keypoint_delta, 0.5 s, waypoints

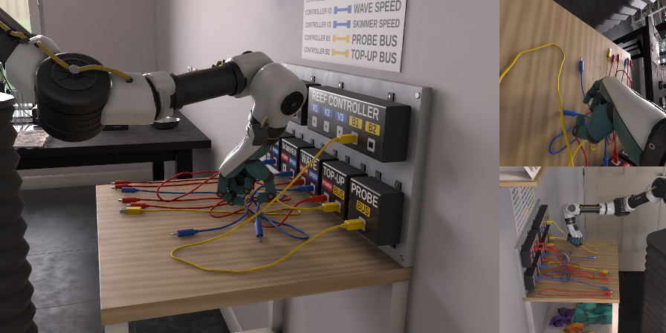R 10 307 873, 31 94 17, -92 25 31, 13, tips 17 27 106, 17 67 108, 6 44 74, -10 40 66, -21 39 59. Base. Camera 373, 0 26 97, 100 -1 0

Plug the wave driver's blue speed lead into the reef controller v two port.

R501551526517494479525499466t500500500i500500500m500500500r500500499l499500499 B500500500
